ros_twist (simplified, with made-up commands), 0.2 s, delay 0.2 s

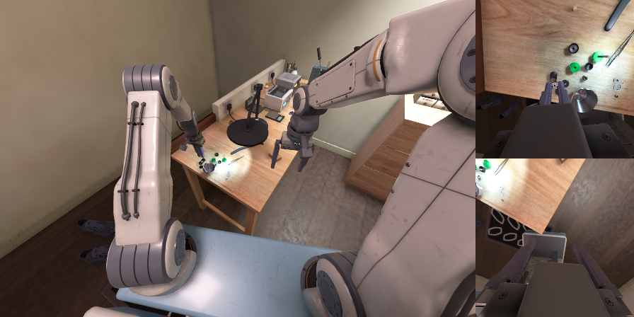R 600 -101 990, 0 0 -100, 0 -100 0, 80. L 770 294 800, 11 -2 -99, -17 -98 0, 12. Camera 237 11 1419, 65 10 -75, 16 -99 0

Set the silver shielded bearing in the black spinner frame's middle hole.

right_twist: {linear: {x: 0.000, y: 0.000, z: 0.000}, angular: {x: 0.00, y: 0.00, z: 0.00}}
right_gripper: {position: 0.080}
left_twist: {linear: {x: -0.001, y: -0.001, z: -0.014}, angular: {x: -0.01, y: 0.01, z: -0.11}}
left_gripper: {position: 0.000}
